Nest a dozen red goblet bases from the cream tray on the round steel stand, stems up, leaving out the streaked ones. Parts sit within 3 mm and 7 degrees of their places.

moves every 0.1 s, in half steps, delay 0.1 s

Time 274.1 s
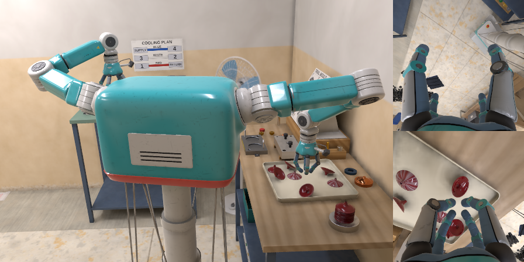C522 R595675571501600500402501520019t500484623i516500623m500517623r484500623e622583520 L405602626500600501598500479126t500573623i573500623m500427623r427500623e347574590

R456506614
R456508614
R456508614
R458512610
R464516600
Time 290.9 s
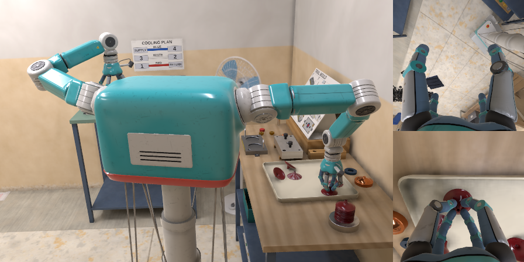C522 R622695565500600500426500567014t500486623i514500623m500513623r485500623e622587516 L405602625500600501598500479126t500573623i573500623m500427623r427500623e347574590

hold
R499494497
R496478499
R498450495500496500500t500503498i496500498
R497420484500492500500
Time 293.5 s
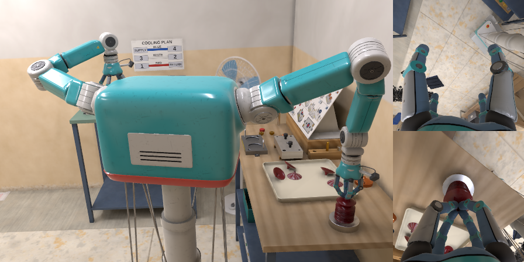C522 R618673513500600500402500520006t500490622i509500621m500509621r490500621e610553486 L406602625500600501598500479126t500573623i573500623m500427623r427500623e347574590

R500506500t500499500i501500500m500501500r499500500
Rt500498500i502500500m500502500r498500500
R501498498t500497500i503500500m500503500r497500500
hold
Rt500497500i503500501m500503501
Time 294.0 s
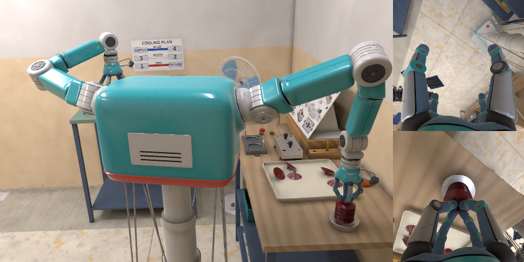C522 R618675513500600500402500520011t500487622i511500621m500512621r488500621e611554487 L405602625500600501598500479126t500573623i573500623m500427623r427500623e347574590

R500494500t500496500i504500501m500504501r496500501
R500480500503498499500i504500501m500504501
R501468509t500497500i505500501m500505501r496500501
R504468548504496495500t500498501r497500501
R508476590507492492500
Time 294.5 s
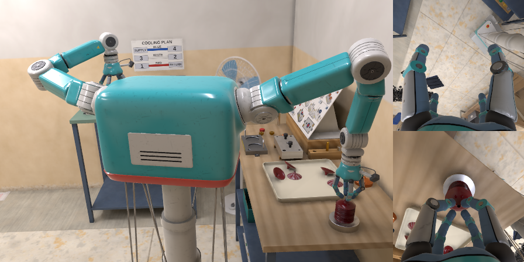C522 R618671515501600501402501519021t500483622i517500622m500517622r483500622e609552485 L405602625500600501598500479126t500573623i573500623m500427623r427500623e347574590

R511488615508492490500
R514500624508492490500
R514504626508492490500
R512506626508492490500
R512506626508490490500
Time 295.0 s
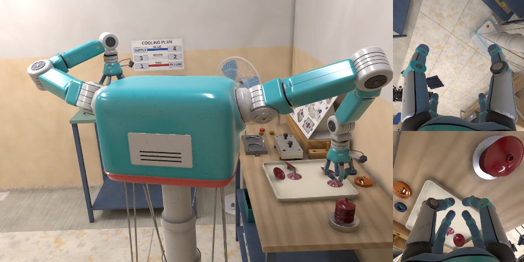C522 R621669547509599509401508512023t500482623i518500623m500518623r482500623e617564496 L405602625500600501598500479126t500573623i573500623m500427623r427500623e347574590

R514508626508490490500
R512510624508492490500
R513514622508492490500e513558581
R514522614508492490500e505552585
R516528602508492490500
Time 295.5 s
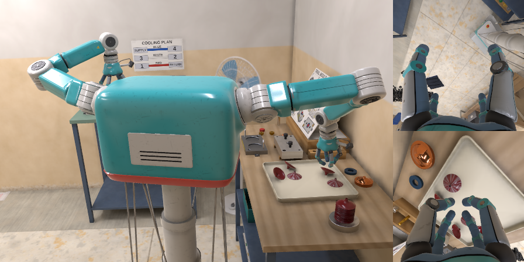C522 R624673582517597517401516504023t500482623i518500623m500518623r482500623e622580517 L405602625500600501598500479126t500573623i573500623m500427623r427500623e347574590

R512528566506494494500
R507522532504498495500
R505514510
R501506503
R500502500
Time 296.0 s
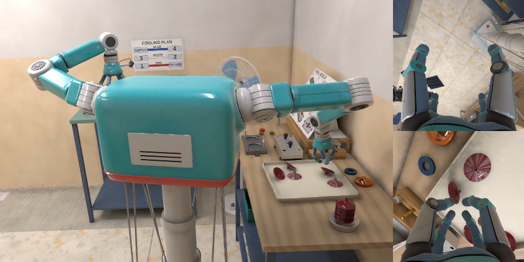C522 R627680595521596521402521502023t500482623i518500623m500518623r482500623e621587525 L405602625500600501598500479126t500573623i573500623m500427623r427500623e347574590

hold
hold
hold
hold
R502506501500498500500
R504520501
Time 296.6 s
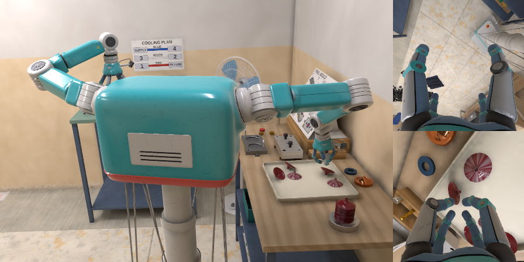C522 R627681596521596521402521501023t500482623i518500623m500518623r482500623e621588526 L405602626500600501598500479126t500573623i573500623m500427623r427500623e347574590

R507534505502498501500
R511542506503498499500
R507534505
R505520504t500505499i497500500m500497500r504500500
R502510501i496500500m500496500r505500500
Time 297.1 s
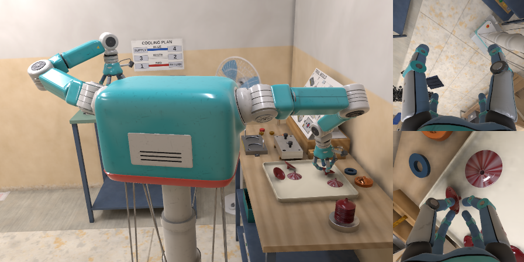C522 R629690597521595522402521501023t500482623i518500623m500518623r482500623e620593528 L406602626500600501598500479126t500573623i573500623m500427623r427500623e347574590

R501504498t500505500
Rt500504500i496500500m500496500r505500500
Rt500504500i496500500m500496500r505500500
Rt500505500i496500500m500496500r505500500
Rt500499500i501500500m500495500r505500500
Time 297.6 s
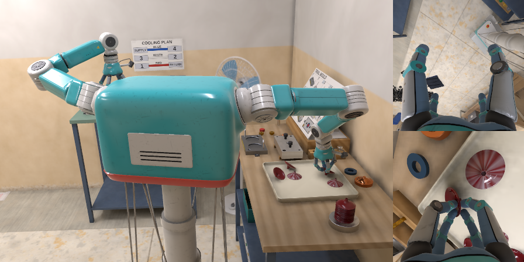C522 R629691597521595522402521501010t500489623i513500623m500513623r489500623e620594529 L405602626500600501598500479126t500573623i573500623m500427623r427500623e347574590

R500498500t500499500i501500500m500495500r506500500
Rm500495500r506500500
R500496500497500501500t500503499i497500499m500497499r503500498
R501488498491500507500t500507497i490500496m500491495r509500494
R501480498483500517500t500511495i484500492m500485491r515500490
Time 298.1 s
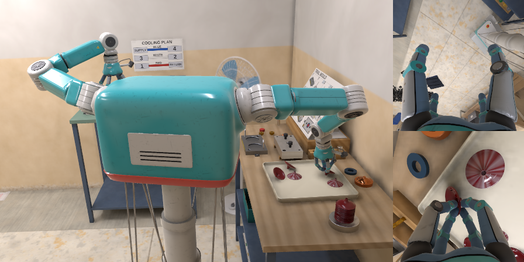C522 R629691597520596520402520500008t500489623i514500623m500510624r492500624e620594529 L405602625500600501598500479126t500573623i573500623m500427623r427500623e347574590

R494468494473502533500t500511494i484500491m500484489r517500489
R478464484463502544500
R455472466459502549500m500485491
R435484451459502549500r515500490
R422492440459502549500
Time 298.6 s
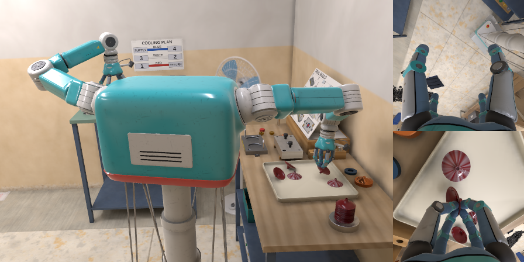C522 R620684589481597485402481502004t500491622i511500622m500509622r494500623e618595536 L405602626500600501598500479126t500573623i573500623m500427623r427500623e347574590

R418496434457502548500
R416500431457500548500
R416502431457502548500e488540517
R424508438457502548500
R437514450460502545500
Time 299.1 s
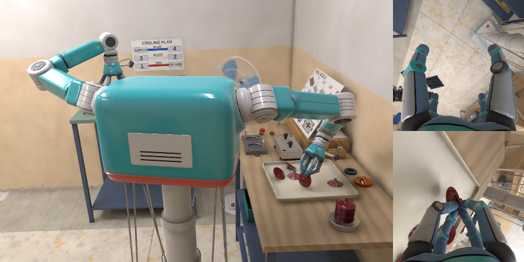C522 R597684571442565451420443519004t500491622i511500622m500509622r494500623e614606540 L405602626500600501598500479126t500573623i573500623m500427623r427500623e347574590

R458518468470500536500
R484518486481500523500t500507496i489500494m499489494r511500493
R496512494490500511500t500502499i496500498m500496498r504500498
R497506497494500504500t500499500i501500500m500501500r499500500
R499500497501500498500t500498500i502500500m500502500r498500500
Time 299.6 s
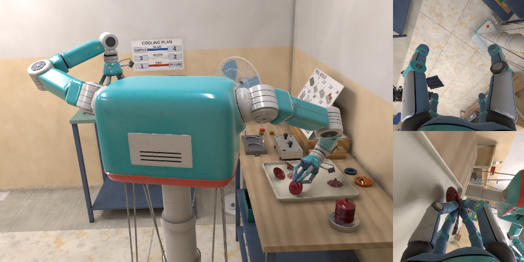C522 R591687566431543442432433530006t500490623i512500623m500509623r493500623e608617545 L405602626500600501598500479126t500573623i573500623m500427623r427500623e347574590

R503498499505500493500t500500499i500500499m500500499r500500499
R506500502510500489500t500499500i501500500m500501500r499500500
R507502505514500484500t500493500i506500500m500507500r491500500
R511504506516500480500t500485500i514500500m500515500r482500500
R511508506519500477500m500514500r483500500
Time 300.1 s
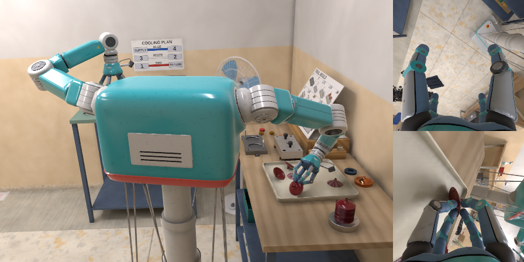C522 R593689567437556447425439524020t500483623i518500622m500516623r485500623e611613541 L405602626500600501598500479126t500573623i573500623m500427623r427500623e347574590

R511512506520500475500t500493500i506500500m500508500r490500500
R511514506520500475500t500499501i501500501e516468478
R512514507522500474500t500500501i499500500m500499500r501500500e516468485
R516514510522500474500t500504499i493500498m500492498r509500498e514472479
R521510514522500474500t500501500i499500500m500501500r499500500
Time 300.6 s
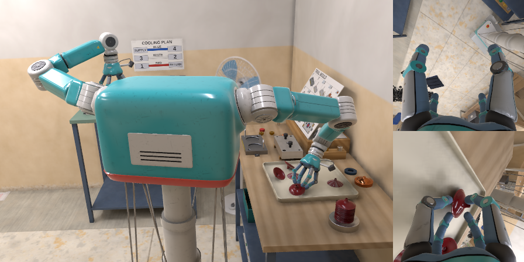C522 R596694570453579461412455513033t500476623i523500622m500522622r477500623e616604536 L405602626500600501598500479126t500573623i573500623m500427623r427500623e347574590

R522502515520500473500t500503500i498500501m500498501r502500501
R512478509524500470500t500502500i499500500m500499500r501500500
R495454496527500467500t500506498i493500497m500492497r508500497
R483448483528500465500t500504500i496500500m500496500r505500500
R472454477527500467500t500503501
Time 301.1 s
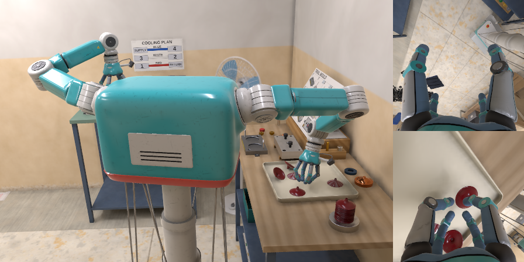C522 R598687571479596482402480505021t500482622i518500621m500517621r483500621e621591526 L405602626500600501598500479126t500573623i573500623m500427623r427500623e347574590

R467466475525500471500i499500502m500500502
R470476478522500474500t500501499i498500499m500498499r502500499
R478486484515500482500t500507497i491500496m500490496r509500496
R487496489508500490500t500501500i499500500m500500501r500500501
R496500494504500495500t500499501
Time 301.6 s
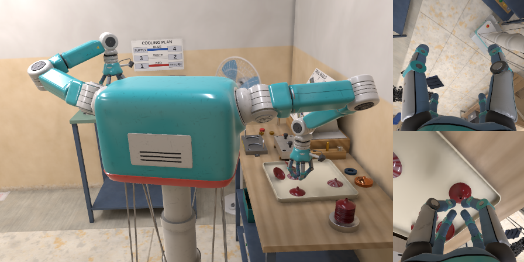C522 R592682567499600500400499503012t500487621i513500621m500512621r488500621e622584518 L405602625500600501598500479126t500573623i573500623m500427623r427500623e347574590

hold
Rm500502501
Rm500501500r499500500
R499500497
R498510499
R496524499
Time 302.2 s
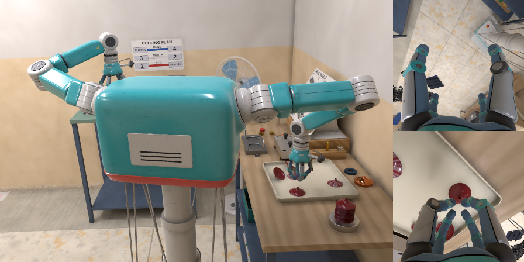C522 R592683567500600500400500503020t500484623i516500623m500517623r484500623e622585518 L405602625500600501598500479126t500573623i573500623m500427623r427500623e347574590

R497540497
R497548497
R498540499
R500524500t500504501i497500501m500495500r505500500
R501512498i496500501
